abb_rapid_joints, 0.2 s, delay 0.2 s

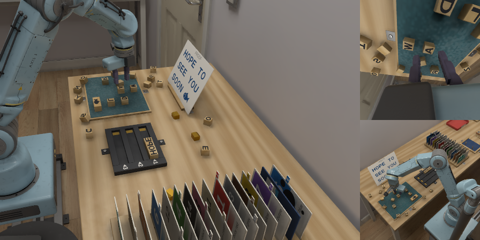R joints -2 26 39 105 -37 65 96, 463 236 60, 0 -1 -100, -90 -43 0, 34. Torso joints 372. Camera 302 -829 632, 27 77 -58, 95 -30 5
MoveAbsJ [-1.6,25.9,38.7,105.5,-37.5,64.9,96.0], vmax, fine, tool0;
g_MoveTo 34.1;
Set_torso [371.8];

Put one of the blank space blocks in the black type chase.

MoveAbsJ [-7.8,30.5,39.5,101.3,-41.0,66.1,99.1], vmax, fine, tool0;
